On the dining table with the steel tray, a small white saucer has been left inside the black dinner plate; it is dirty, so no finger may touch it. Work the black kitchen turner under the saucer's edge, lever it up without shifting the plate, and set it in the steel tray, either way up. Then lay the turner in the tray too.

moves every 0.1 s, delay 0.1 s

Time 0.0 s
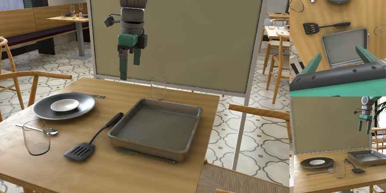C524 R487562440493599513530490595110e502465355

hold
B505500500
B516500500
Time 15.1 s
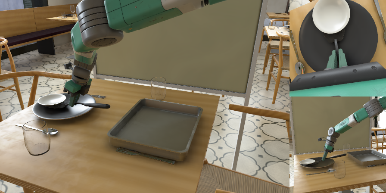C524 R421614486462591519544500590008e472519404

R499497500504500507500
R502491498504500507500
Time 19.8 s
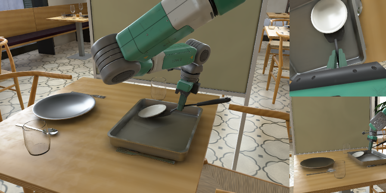C524 R534607462485598508544499590008e481540398

R522496490498500497500
R523498489
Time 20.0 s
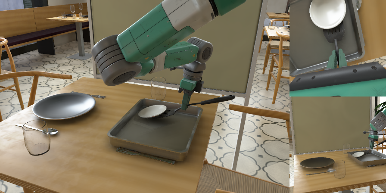C524 R538606460487599507544499590008e481541398

R523497489500499501500
R522491487503498507500
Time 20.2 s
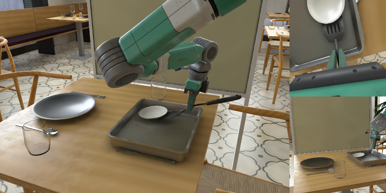C524 R543606458488599506544499590008e483542398

R519486486505496512500
R505489488504490513500e508501523
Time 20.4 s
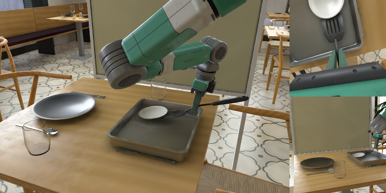C524 R547603455482598509543500590008e485544401

R488496492501484511500e498489521
R475500494500482509500e491480517
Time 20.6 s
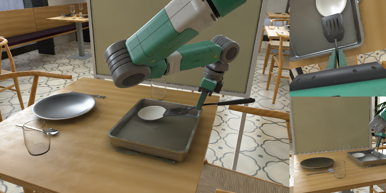C524 R548602453473596510535500594008e487545405

R472502495499481507500e488477513
R471503495499481507500e488478511
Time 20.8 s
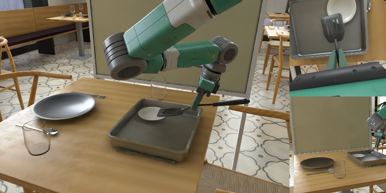C524 R542602452466594506522502597008e485541409

R471503495499481507500e489477511
R472503495499481506500e489476511
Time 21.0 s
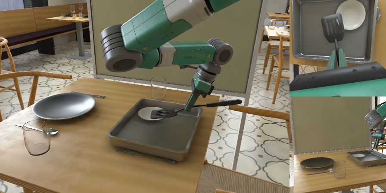C524 R536602451461592500509504600008e483537411

R472503495500480506500e490475511
R472503495500481507500e491476511
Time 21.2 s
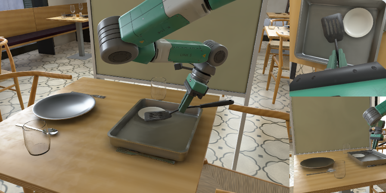C524 R530603450458590494494504600008e481532414

R473502495500481507500e493483505
R473502495499481506500e494489499
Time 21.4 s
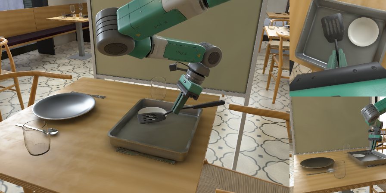C524 R524604449454588488481503598008e479527416

R472503494499481506500e495488500
R472503494500481507500e495490498
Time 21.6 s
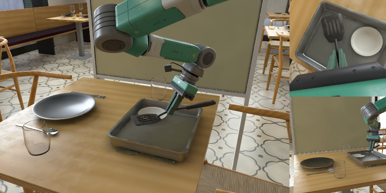C524 R519604447453586481467502594008e478525416

R475502496500482507500
R484501496500488504500
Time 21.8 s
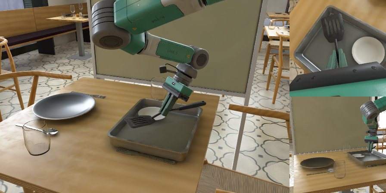C524 R513605447451584475455500589008e477522416

hold
hold
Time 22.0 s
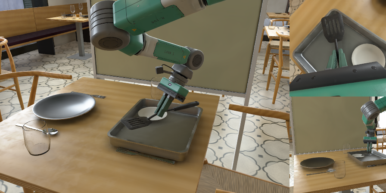C524 R510605446451582471448499585008e476522414

R501500501
hold
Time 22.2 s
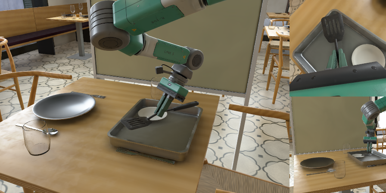C524 R510605446451582471448499585008e476522414

hold
R500512500
R500523500
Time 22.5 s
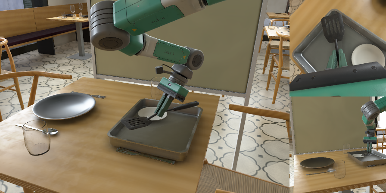C524 R511605446451582471448499586008e476523414

R500528500
R500527500
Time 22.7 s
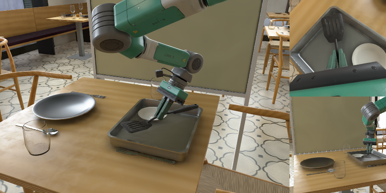C524 R510610446451582471448499586008e477525414

R500522500
R501515500
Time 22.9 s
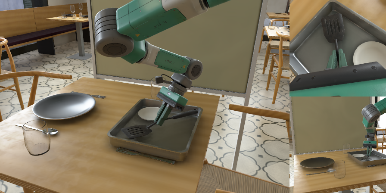C524 R510616446451582471448500586008e479528415

R500508500
hold
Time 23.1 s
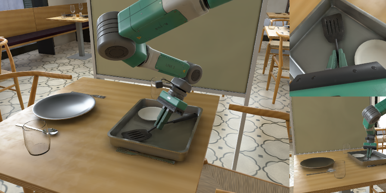C524 R511619446451582471448499586008e480529415

R500501500
hold
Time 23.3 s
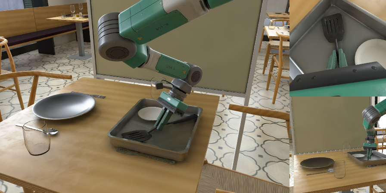C524 R511620446451582471448499586008e480530415

hold
R500501500500500499512
hold
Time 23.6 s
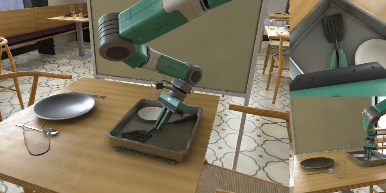C524 R511620446451582471448499586008e480530415

hold
hold
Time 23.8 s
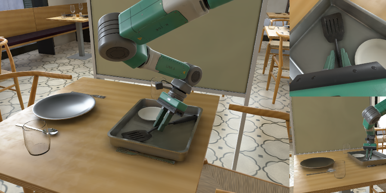C524 R510620446451582471448500586020e480530415

R500491500
R500475500e492485500
